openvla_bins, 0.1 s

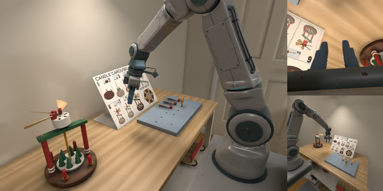R -63 20 841, -20 91 35, 8 38 -92, 26. Base. Camera 544, -1 -92 -40

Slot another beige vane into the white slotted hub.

143 128 145 128 140 135 60 128 128 128
